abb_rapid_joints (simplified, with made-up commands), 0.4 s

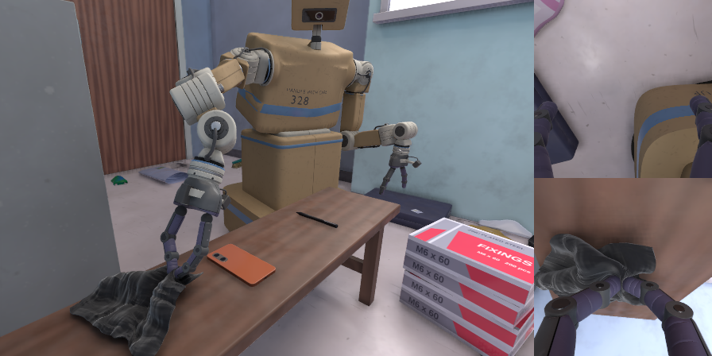R joints 86 51 -49 44 -63 -45 34, 568 -649 370, 22 -43 -87, 90 45 0, 0, tips 0 -9 147, 0 7 147. L joints 16 -1 1 120 -2 -115 90, 342 280 272, -6 0 -100, 0 -100 0, 126, tips 0 75 146, 0 -74 147. Torso joints 20. Camera 980 -738 646, -81 51 -29, 53 85 1
T_ROB_R: MoveAbsJ [85.9,51.0,-48.5,43.9,-63.0,-45.1,34.1], v10, fine, tool0;
T_ROB_R: g_MoveTo 0.0;
T_ROB_R: Set_thumb [0.0,-9.3,146.7];
T_ROB_R: Set_index [0.0,6.7,147.4];
T_ROB_L: MoveAbsJ [16.3,-1.0,1.2,120.0,-1.9,-115.2,90.5], v10, fine, tool0;
T_ROB_L: g_MoveTo 126.1;
T_ROB_L: Set_thumb [0.0,74.6,146.0];
T_ROB_L: Set_index [0.0,-74.1,146.5];
Set_torso [20.1];

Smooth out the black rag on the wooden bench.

T_ROB_R: MoveAbsJ [89.3,47.1,-44.8,46.5,-76.6,-48.7,42.1], v150, fine, tool0;
T_ROB_R: Set_thumb [0.0,17.7,131.7];
T_ROB_R: Set_index [0.0,-30.3,122.4];
